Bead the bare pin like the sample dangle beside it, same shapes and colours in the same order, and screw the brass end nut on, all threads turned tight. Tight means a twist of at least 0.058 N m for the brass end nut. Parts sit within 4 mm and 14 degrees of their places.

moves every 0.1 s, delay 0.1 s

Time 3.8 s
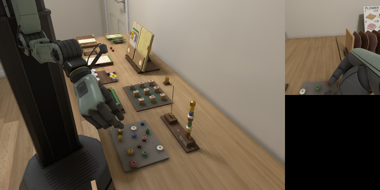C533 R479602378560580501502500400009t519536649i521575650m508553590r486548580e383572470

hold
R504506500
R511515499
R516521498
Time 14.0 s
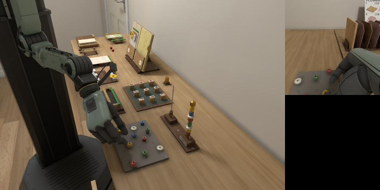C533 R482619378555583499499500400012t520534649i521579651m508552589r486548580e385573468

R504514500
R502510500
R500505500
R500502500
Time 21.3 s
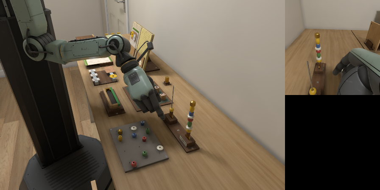C533 R511611406552585503506500400054t520505649i520604650m508553590r486548580e394573460

R496504474499494506500t501511484i502490483
R496504474499494506500t502510482i502491488
R496503474499493506500t502508487i502491493
R496503474498493506500t501508494i501491498
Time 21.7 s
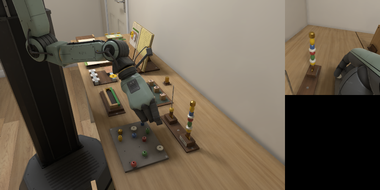C533 R509613395544589507516500401032t521520634i522589632m508553590r486548580e399573457

R496503474498494506500t500509499i501495500
R497503474498494506500t500509500i501495501
R497504474498494506500i500497500
R496504475498494506500t500496499i500496499m500500499
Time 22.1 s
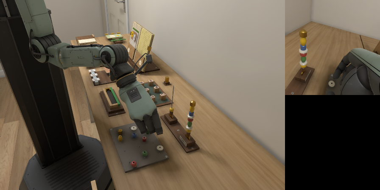C533 R507614383535593510526500404018t522530629i523581631m508553590r486548580e404572453

R496503477498494505500t500496500i500499500m501500500
R497502481498495504500t500499500m500500501
R498501489t500503500m500500501
Rt500505500
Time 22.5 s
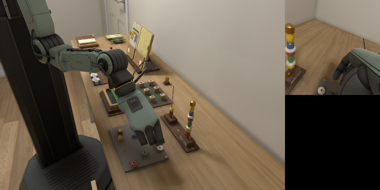C533 R505616373526596510535500406018t522529629i523579631m508552589r486548580e409571448

R500500501500500500500t500502499i500498499m500500499
Rt500502500i500500499m500500499
R501501501m500500499
R505508502i500501500m500500501
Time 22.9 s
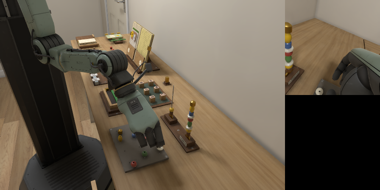C533 R505616372526596510536500407013t522533628i523578630m508552589r486548580e409571447

R510515503m500500501
R511519504
R510520504
R507518503
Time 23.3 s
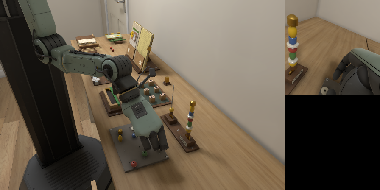C533 R509622373526596510536500407013t522534629i523579630m508552590r486548580e411570446

R504515501
R501513501
R500511501
R500506500
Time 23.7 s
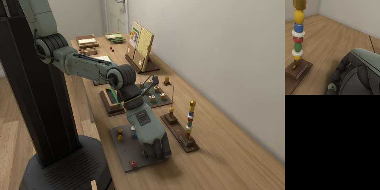C533 R511629374526596510536500407013t522534629i523579630m508552590r486548580e412570446

hold
hold
Rt500502500i500499500
R499500499t500505500i500496500
hold
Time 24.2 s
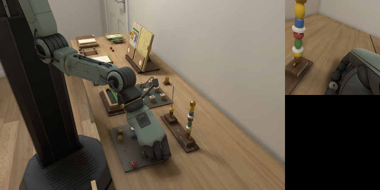C533 R511630374526596510536500407012t522535629i523579630m508552590r486548580e412570446

Ri500496500
Ri500496500
Rt500501500i500496500
Rt500501500i501495500
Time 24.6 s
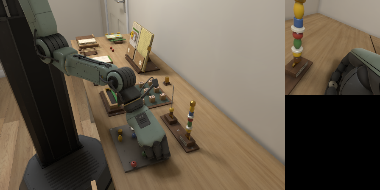C533 R511630374526596510536500407005t522539629i524574630m508552590r486548580e412570446

Rt500498500i500499500m500500499
Rt500501498i500498498m500500497r500500498
R500500500m500499496r500500496
R500495500t501505499i501497499m500500496
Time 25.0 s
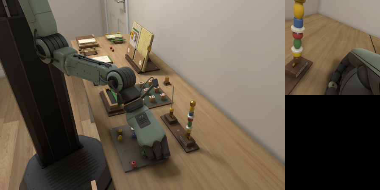C533 R511630374526596510536500407005t522538628i524572630m508552588r486548579e412570446

R500488500m500500496r500500496
R500480501t501504499i501497499m500500496r500500497
R500472504501501500500t500502499i500498499m500500496r500500497
R499467516503505501500r500501497
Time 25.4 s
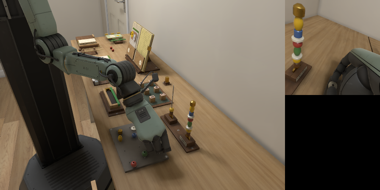C533 R511624374526596510535500406004t522539629i525572630m508552583r486548574e412570446

R498465530505508502500m500501498
R498466539506510503500t500503499r500502498
R497468543508511503500i501497499m500501498
R497469543508512502500t501504498m500501497r500501498
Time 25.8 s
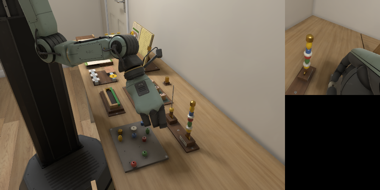C533 R510609388525596513523508403004t522539629i524571630m508553580r486550571e411571450

R498469542508512501500i500496499r500501498
R503468539508510501500t501505498m500500497r500501498
R510467533507508501500i501495498m500500498r500501498
R515473522505505501500i501495498
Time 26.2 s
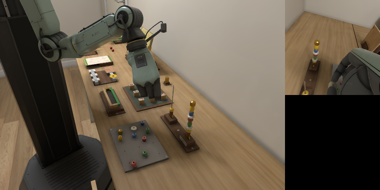C533 R510594406528594519506518402004t522539629i524571630m508554577r486551569e413571452

R517481510503503501500
R512491503
hold
Ri500497499
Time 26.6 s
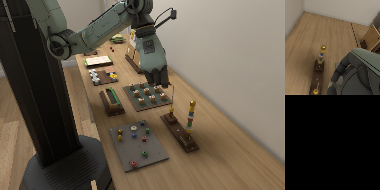C533 R515588410527594521501521402004t522539629i524571630m508554576r486552568e422568451

Rt501503499i500498500m500500501r500500501
R502500500i500499500m500499503r500499502
R511500501500500499500m500499504r500499503
R519500502m500499504r500499503
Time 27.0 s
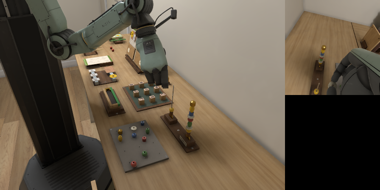C533 R516588410528594521502522402004t523539629i524571631m508553578r486551569e422568451

R519503501500500498500i500498499r500499503
R514506501
R507507501
R502505500499500499500
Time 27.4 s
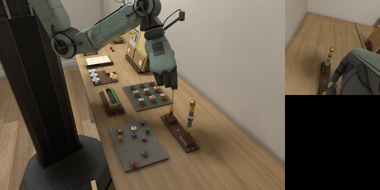C533 R523590411529593521502522402004t523539629i524571631m508553581r486550572e426567451

R500505500
R500504500m500500501
R500504500
R499504500
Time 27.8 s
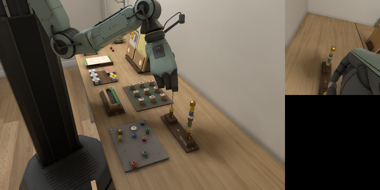C533 R524591411530593521502521402004t523539629i524571631m508552581r486550572e426567451

hold
hold
hold
R500513500
R500528500
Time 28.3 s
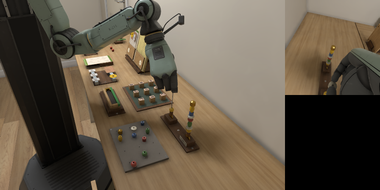C533 R523592411530593521502521402004t523539629i524571631m508552582r486550572e425567451

R500537500t500503499
R500539500t500503498i501497498m500500499
R499536500t500504498i501496498m500501498r500500499
R500527500m500501497r500501498
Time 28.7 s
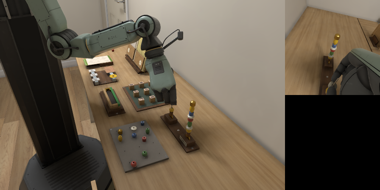C533 R524607411530593521502521402004t522539629i524571631m508552582r486550572e421568452

R500514500t501505498m500501497r500501497
Ri501495498m500500497r500501497
Rt500504498i500497499m500500498
Rt500503499i500498500m500499500r500500499
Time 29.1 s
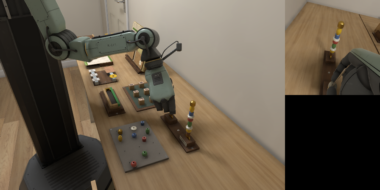C533 R524615411530593521502521402004t522539629i524571630m508554578r486551570e420569453

R500500500m500500502r500500501
Rt501499504i499503505
Rt501489514i496521517m500500504r500499503
Rt498465520i495541519m500500507r500498505
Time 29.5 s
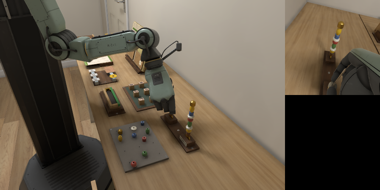C533 R524615411530593521502521402004t522539630i524572632m508553579r486551569e420569453

Rt497457515i497544511m500499509r500498508
Rt499464506i500533500m500500507r500498508
Rt499479499m500500504
Rt499490498m500500502
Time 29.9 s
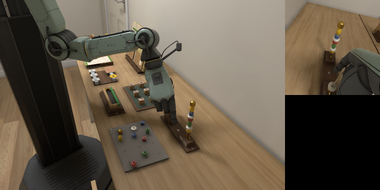C533 R524615411530593521502521402069t520497650i519619650m508552588r486548577e420569453

hold
hold
hold
R493497500t500501500i500494502
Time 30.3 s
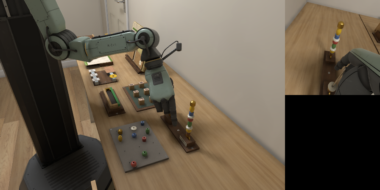C533 R524615411530593521502521402082t520487648i520625648m508552590r486548580e420569453

R487495500t500504501i500489502
R484494499t500507501i500487501
R484494499t500509501i500488500
R483495498t500511500i500490499
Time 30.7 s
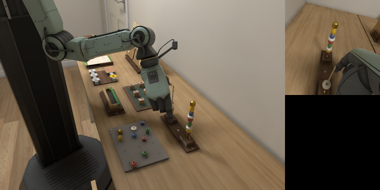C533 R519613411530593521502521402073t520491648i520614650m508552590r486548580e416570454

R484496495499499498500t499511500i499489500
R483498492498497496500t499511500i499489500
R483499489497496495500t500511500i500489500
R483501487497495494500t500511500i500489500
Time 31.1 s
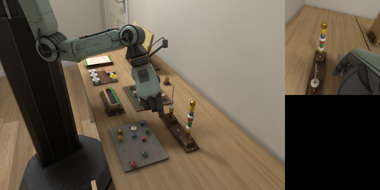C533 R512611409532592520505519402053t519504649i519601650m508552590r486548580e408572455

R484502486497494494500t500510500i500489500
R484502486496495493500t500510500i500489500
R484502486496495493500t500510500i501489500
R484502486497494493500t500510500i501489500
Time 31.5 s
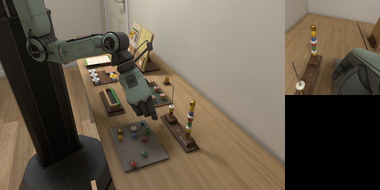C533 R505611403539590518515513402034t519517649i519587650m508552590r486548580e397573458

R484502485498494493500t500510500i500496500
R483502485498495493500t500511500i500496500
R483502486497495493500t501500500i500499500
R484502486497494493500t501502499i501493499m500500498r500501499
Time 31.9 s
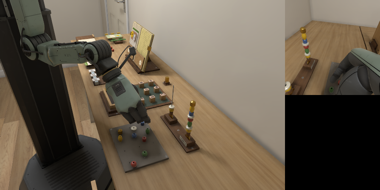C533 R498612396547586519525508403017t519529649i520579650m508552590r486548580e390573462

R484503486498494493500t500501500i500499500m499500500r500501500
R486502486498495493500t500505500
R488502488499496494500m500500501r500500501
R493501494t500502500i500499500
